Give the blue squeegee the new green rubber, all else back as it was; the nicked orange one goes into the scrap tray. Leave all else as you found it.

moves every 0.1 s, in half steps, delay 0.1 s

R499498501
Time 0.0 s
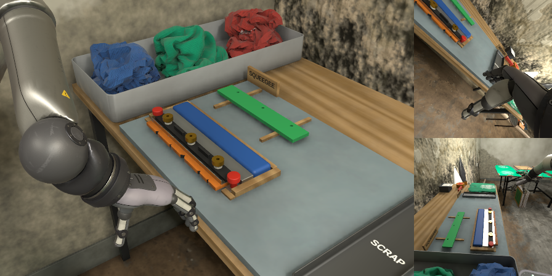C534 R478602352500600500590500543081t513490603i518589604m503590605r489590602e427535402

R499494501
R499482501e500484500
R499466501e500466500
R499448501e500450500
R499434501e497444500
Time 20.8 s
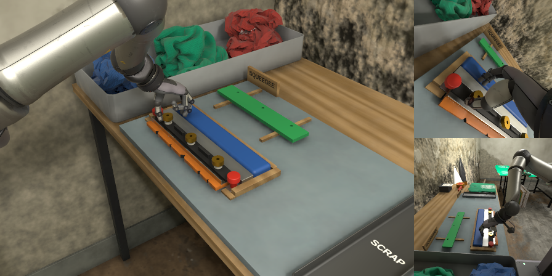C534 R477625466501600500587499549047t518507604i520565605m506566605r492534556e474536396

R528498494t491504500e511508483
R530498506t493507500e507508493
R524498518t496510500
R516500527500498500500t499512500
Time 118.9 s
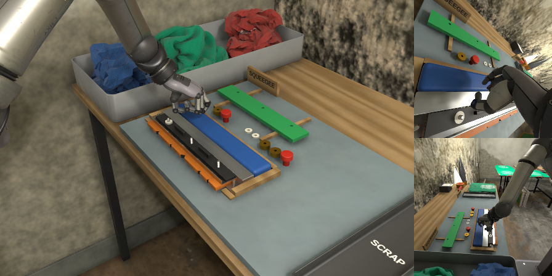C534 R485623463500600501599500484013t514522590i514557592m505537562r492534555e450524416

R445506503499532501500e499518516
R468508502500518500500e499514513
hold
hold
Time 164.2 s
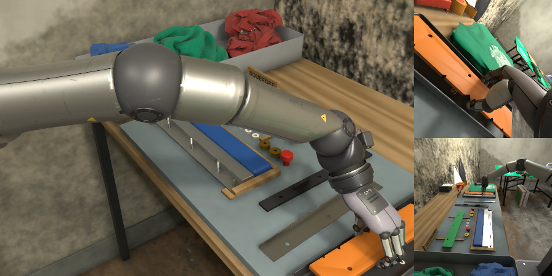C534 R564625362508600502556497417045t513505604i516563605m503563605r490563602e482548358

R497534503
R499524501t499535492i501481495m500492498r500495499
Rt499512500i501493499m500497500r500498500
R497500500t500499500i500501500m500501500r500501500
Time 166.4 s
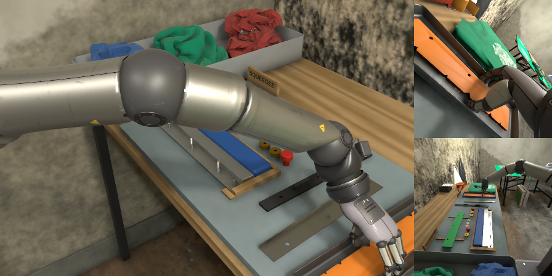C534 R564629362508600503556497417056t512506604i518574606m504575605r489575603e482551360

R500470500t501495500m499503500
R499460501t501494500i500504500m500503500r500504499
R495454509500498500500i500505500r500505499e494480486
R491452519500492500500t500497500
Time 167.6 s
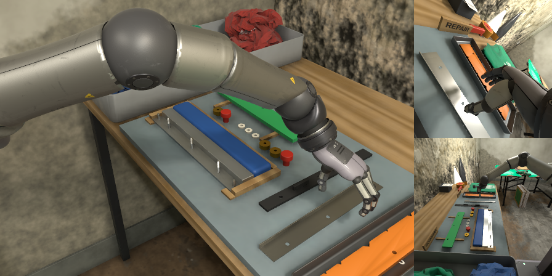C534 R556619389506600503582496442068t513499604i518579606m503580605r489580602e480539363

R456498641497444500500
R456498641499444501500e501496548
R456498641499444501500e501500551
R458500640497444503500e501506554
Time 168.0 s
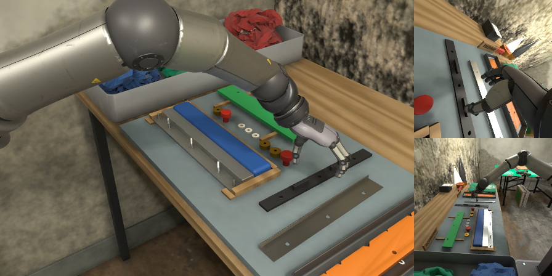C534 R550619411505600502596496471068t513499604i518579606m503580605r489580602e479537371

R459500641497446503500e500510558
R458498642499446501500e499514559
R456498641499444501500e499518559
R456498641499444501500e497524561
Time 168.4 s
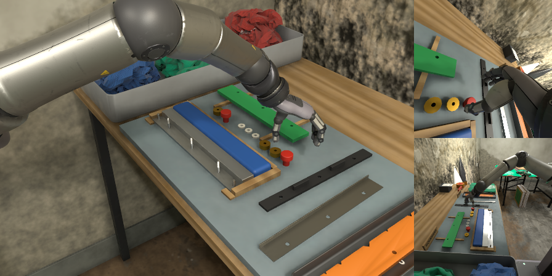C534 R543619434503600502600497501068t513499604i518579606m503580605r489580602e479539380

R458498640499444501500
R458500640499446501500
R459498635499446501500
R460500628499450501500
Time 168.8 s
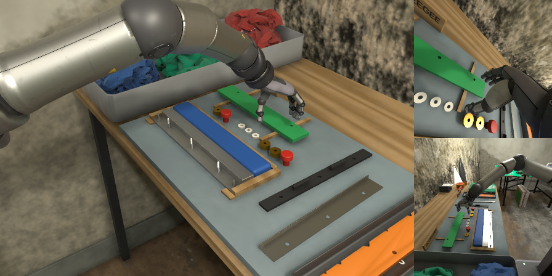C534 R536620457501600501595499532068t513499604i518579606m503580605r489580602e479543390

R466506611499456501500
R471516588499466501500
R481522557500478500500
R488526530500488500500
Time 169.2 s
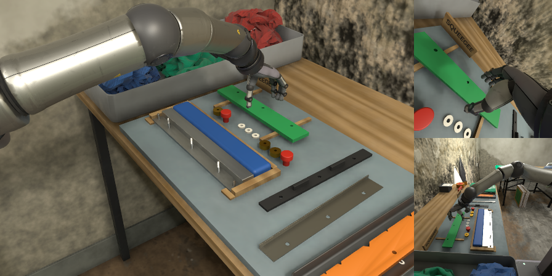C534 R531621476500600500583500555068t513499604i518579606m503580605r489580602e477551401

R495518511
R497510503
hold
hold
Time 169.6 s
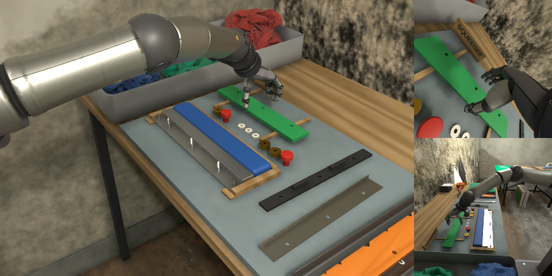C534 R530624480500600499580501560068t513499604i518579606m503580605r489580602e476555404

hold
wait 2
R497504500
R497512500
R497524500500500497500
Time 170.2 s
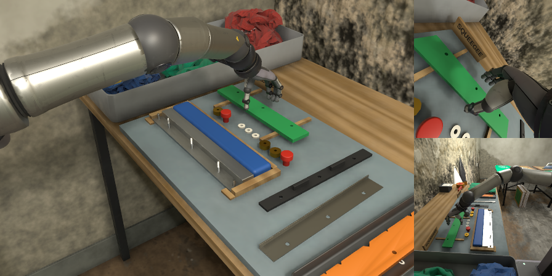C534 R530625480500600500580501560068t513499604i518579606m503580605r489580602e476555404

R497530500
R497526500e503522500
R497518500t500506501i500497500m500496500r500495500e503518500
R499510499t500507501i500496500m500495500r500494500
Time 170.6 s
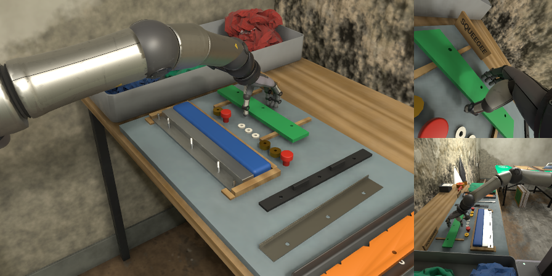C534 R529629480501600500580500560068t513499604i518579606m503580605r489580602e476557405

R499506499m500495500r500494500
Rt500504500i500496500m500495500r500494500
Ri500496500m500495500r500494500
Rt500502500m500495500r500494500
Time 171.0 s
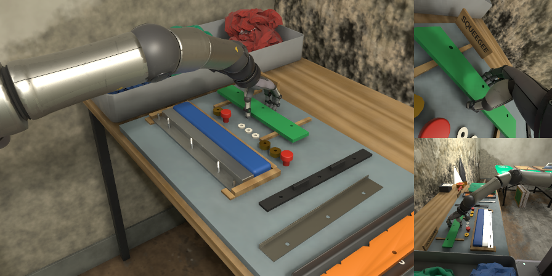C534 R530631480501600500580500560056t513506605i518574606m503574605r490572602e476559405

Rt500503500i500496500m500495500r500495500
Ri500496500m500495500r500495500
Rt500499500i500496500m500495500r500500501
Rt500498500i500496500m500498500r500501500
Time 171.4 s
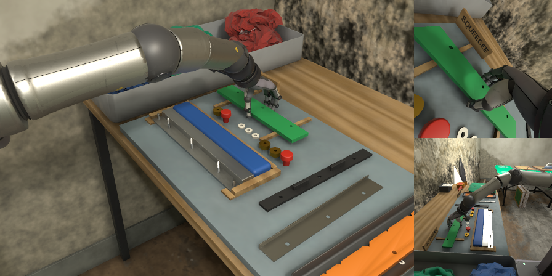C534 R530631480501600500580500560050t513507605i517570606m503568605r489567602e476559405

Ri500496500m500501500
R497494500i500495500m500501500
R497490500t500505500i500498500m500498500r500499500
R497484500t500515499i500494499m500495499r500498500
R497478500t501524497i500490498m500492498r500497500
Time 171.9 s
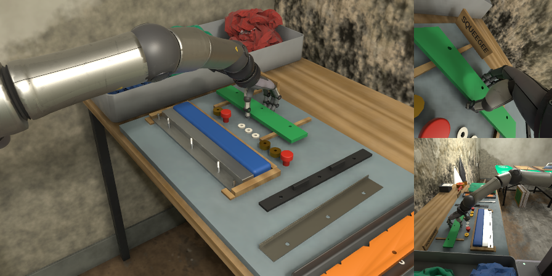C534 R530630480501600500580500560050t513504605i517566606m503568605r489568602e476559405

R497472500t501523497i500488498r500497500
R497468500t501524496i500486497m500491498r500497500
R497464500i500485497r500497500
R497466500
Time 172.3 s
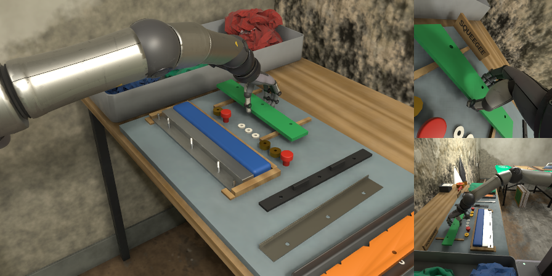C534 R530627480501600500580500560046t513508605i518567605m503566605r489566602e476556404

R497474500r500497500
hold
hold
hold
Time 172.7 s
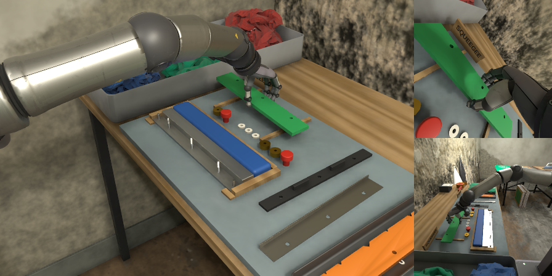C534 R530623480501600500580500560046t513507605i518566605m503566605r489566602e476554403

hold
R491484495
R483472486
R463470470
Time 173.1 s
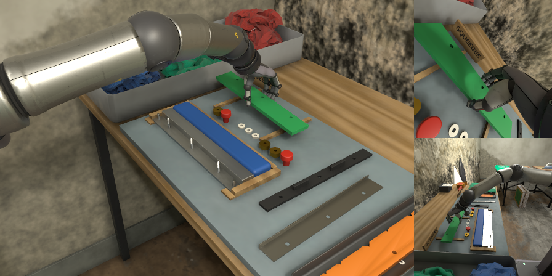C534 R529622480501600500580500560046t513507605i518566605m503566605r489565602e476554403

R441478452499500499500e503428450
R421488432e499418441
R406494421496500499500e493418438
R401496416496500499500e489424437
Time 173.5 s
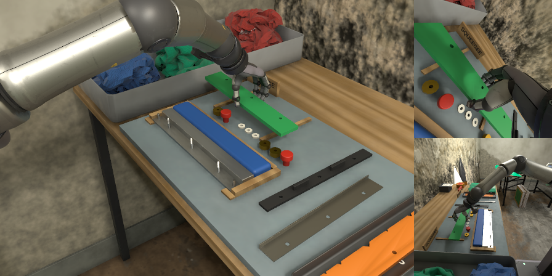C534 R520619472502600499580499560046t513507605i518566605m503566605r489565602e477543396

R396498415496500499500e487434438
R396498415496500499500e487444438
R398498416496500499500e487454438
R402498417496500499500e489464439
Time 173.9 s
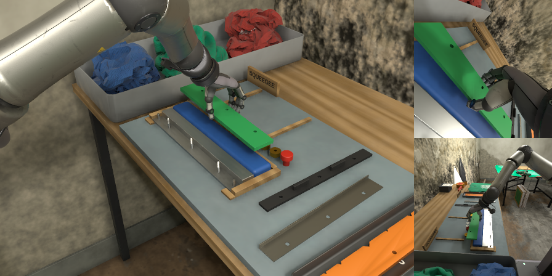C534 R504619458503600497580500560046t513507605i518566605m503566605r489565602e475531386

R408498423496500499500e492474445
R419500434
R435504446497500497500
R454512464i499487498r501496499
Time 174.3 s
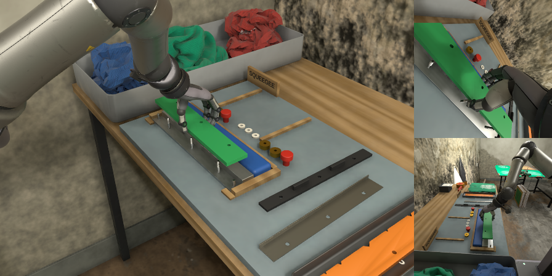C534 R490619445504600496580500560046t513507605i518566605m503566605r489565602e474526376

R473516479
hold
R494506497499500501500
hold
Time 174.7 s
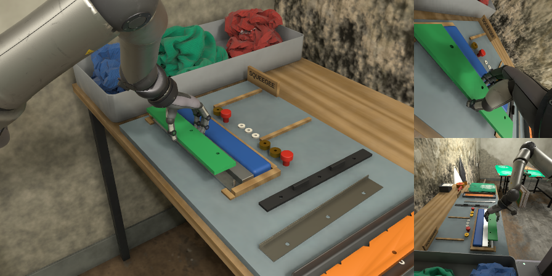C534 R486621442504600495580499560046t514507605i517566605m503566605r490565602e474527374

hold
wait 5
R499500501
hold
hold
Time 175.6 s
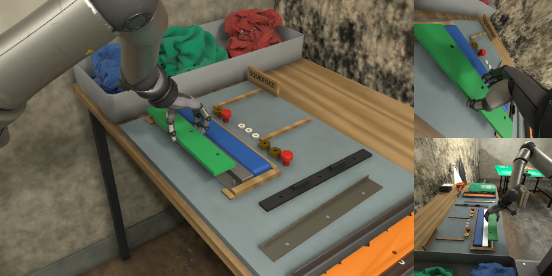C534 R486621442504600495580500560046t514507605i517566605m503566605r490565602e474527374

hold
hold
R496500502500498500500
R496502502501496501500t499524496m501492499r500497500
R496504502
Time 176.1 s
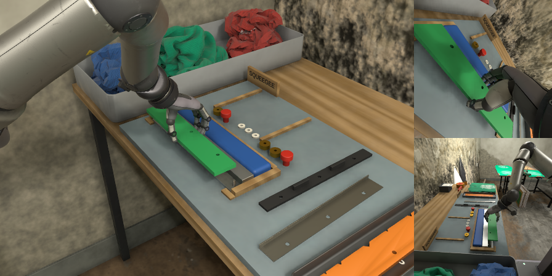C534 R486622442504600495580500560046t514507605i517566605m503566605r490565602e474527374

R497504500
R497506500500498500500
R497508500
R499510501
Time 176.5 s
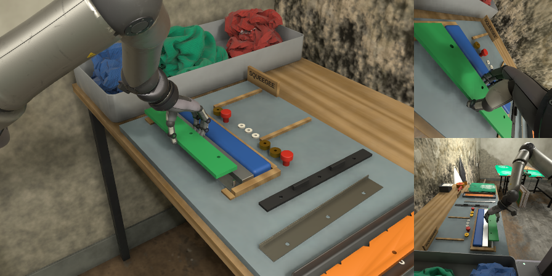C534 R485623442503600495579500561046t513507605i517566605m503566606r490565602e475528374

R499512501
hold
hold
R497500500
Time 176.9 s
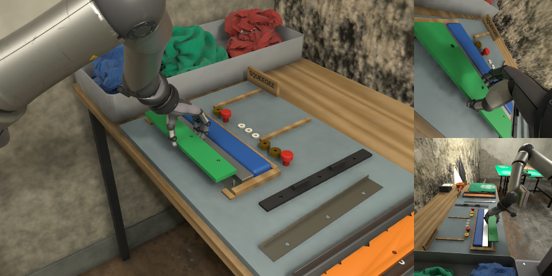C534 R486625442503600495579500562046t513507605i517566605m503566606r490565602e476529375

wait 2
R499502501
R499506501
R499506501
R497506500t499518498i500490499m500494499r500497499
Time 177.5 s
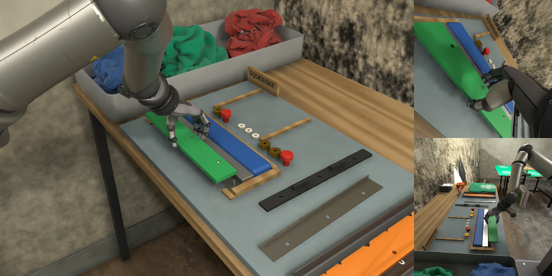C534 R486626442503600495579500562046t513507605i517566605m503566606r490565602e476530375

Rt500506500i500497500m500498500r500499500
R497500500t500499500i500501500m500501500r500501500
R499498501t500498500i500502500m500502500r500503500
Rt500497500i500504500m500504500r500504500
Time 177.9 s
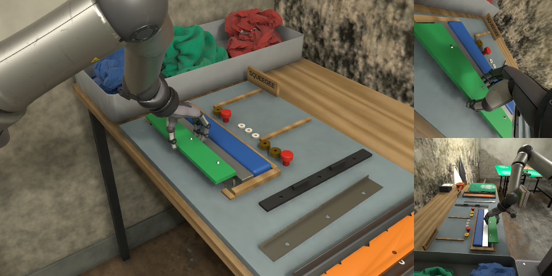C534 R485626442503600496579500562048t514506605i517567605m503566606r489565602e476530375

R499496501t500496500i500504500m500505500r500505500
R497494500i500508500m500509500r500509500
R497488500t499498500r500508500
R497484500
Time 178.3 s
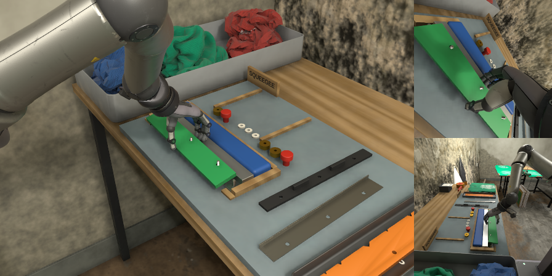C534 R485626442503600495579500562057t513502605i517572605m503572606r489571602e476530375

R499476501
R499470501t500501500m500500499
R499472501
R497478500
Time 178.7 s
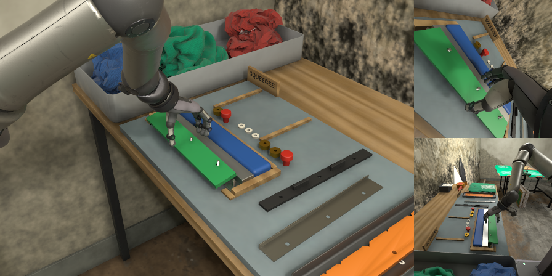C534 R486623442503600495579500562062t513501605i517576605m503577606r489577602e475528374

hold
hold
hold
hold
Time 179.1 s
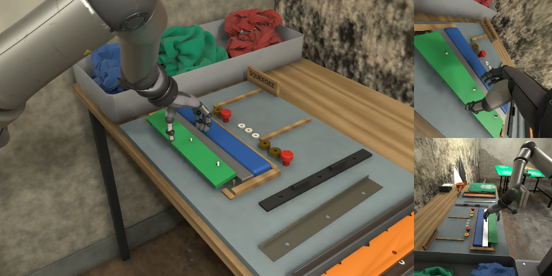C534 R485620442503600495579500562062t513502605i517576605m503576605r489577602e474526373

R489498506501502499500
R478500512503506500500
R461502521506508503500
R450504527507510504500
R450510524507510504500
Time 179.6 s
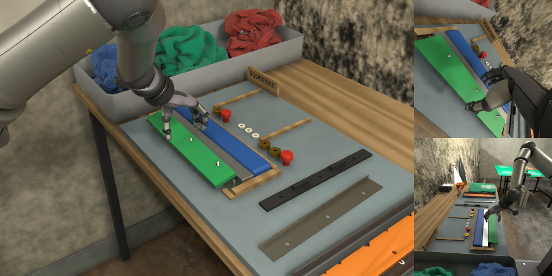C534 R483620443503600497580500560062t513502605i517576605m503576605r489577602e474526375

R458514521504508504500
R472516515503506503500
R485514507
hold
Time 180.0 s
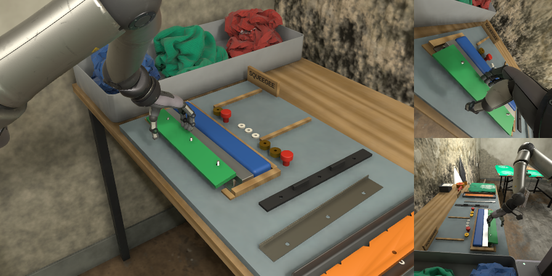C534 R476622446501600500583500556062t513502605i517576605m503576605r489577602e474528380

hold
hold
R499500501
hold
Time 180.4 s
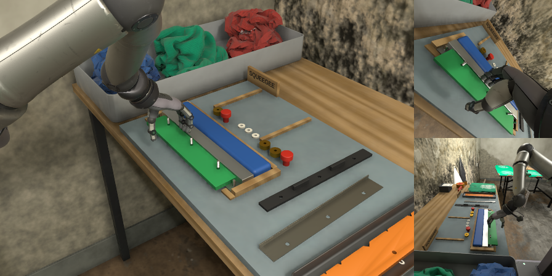C534 R475624447500600500583500555062t513502605i517576605m503576605r489577602e475529381

R499500501
R499504501
R499508501
R499512501
R500512500
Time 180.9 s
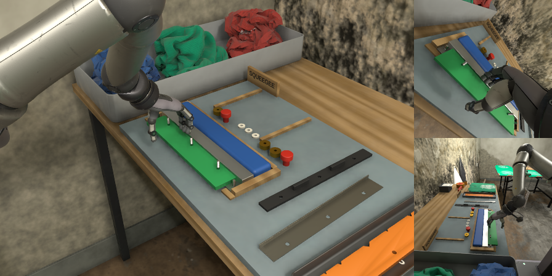C534 R475625447500600500583500555062t513502605i517576605m503576605r489577602e475530381

R499512499
R499512499
R497512500
R499512501
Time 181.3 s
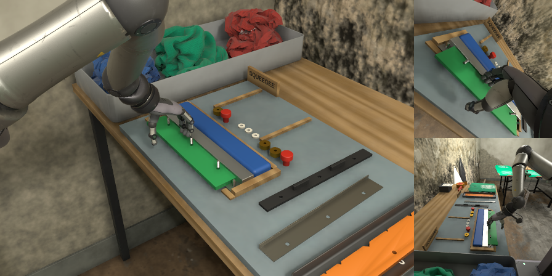C534 R475627447500600500583500555062t513502605i517576605m503576605r489577602e476531382

R499512501
hold
R497502500
R497498500m500501501
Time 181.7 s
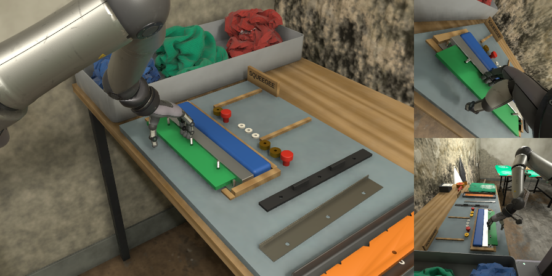C534 R475628447501600500583499555062t513502605i517577605m503576605r489577602e476532383

R497492500
R499488501
R499484501
R499482501
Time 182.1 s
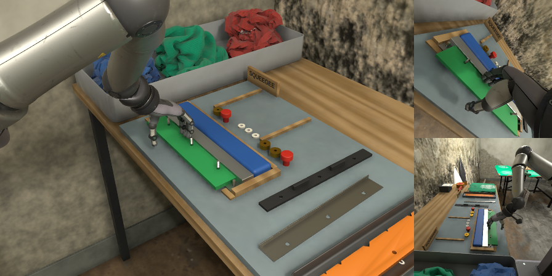C534 R475627447500600500583500555062t513502605i517577605m503577605r489577602e476532383

R497482500
R499482501
R499484501
R499484501
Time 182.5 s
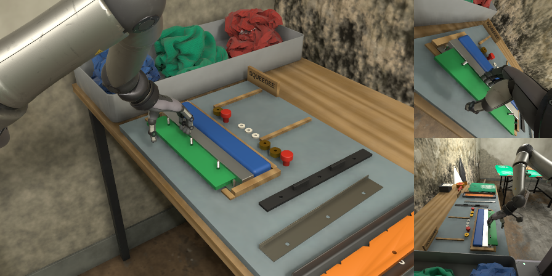C534 R475624447500600500583500555062t513502605i517577605m503577606r489577602e475530381

R497484500
R497484500
R497484500
R499484501
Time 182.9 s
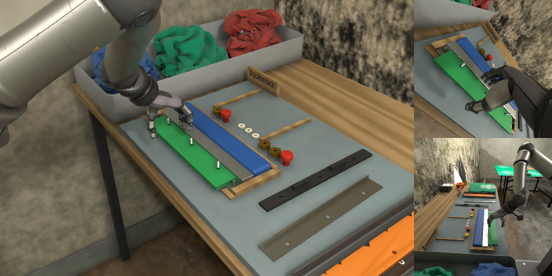C534 R475622447500600500583500555062t513502605i517577605m503577606r489577602e474528380

hold
hold
hold
hold
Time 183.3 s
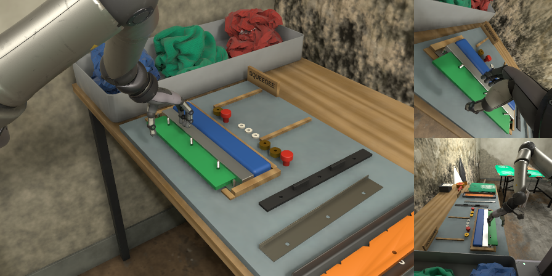C534 R475620447500600500583500555062t513502605i517577605m503577606r489577602e474527380

hold
Rt500499500i500501500m500496499r500499500
Rt500495500i499505500m500484493r500489499
Rt500491499i497510499m501465478r501466484
Rt500489499i496511499m502465465r502460467
Rm502477465r502470458
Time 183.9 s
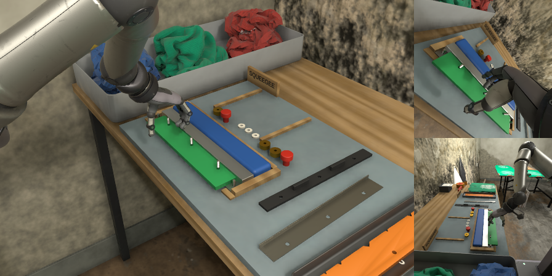C534 R475620447500600500583500555059t513496604i516584605m503551593r490554595e474527380

Rt500495499i498503499
Rm500499491r501497486
Rm500500497r500499494
Rr500500497
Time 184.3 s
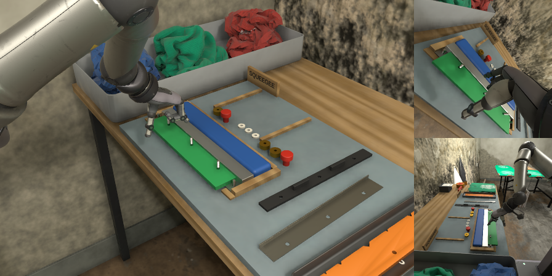C534 R475620447500600500583500555060t513490603i513588604m505537564r492533559e474527380

R499498499t500503501i500496501
R510494490500506500500t500509500i500490497r500501499
R525490480500516500500t500511497i500488493
R549492461500530500500t500511492i500490489
